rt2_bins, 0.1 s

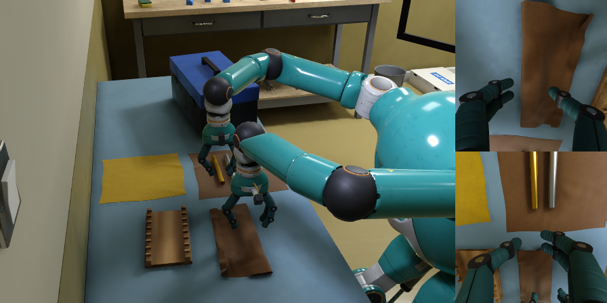R 556 -185 86, -2 0 -100, -100 0 2, 30, tips 0 -24 146, 12 23 147, -12 24 147. L 517 8 53, -2 0 -100, 100 1 -2, 56, tips 0 37 145, 12 -36 147, -12 -36 147. Base. Camera 736 892 788, -16 -85 -51, -98 19 0

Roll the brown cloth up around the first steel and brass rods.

0 128 128 128 128 128 128 195 128 128 128 128 128 128 128 128 128 128 128 124 128 128 128 141 128 128 128 128 128 128 128 128 128 128 128 128
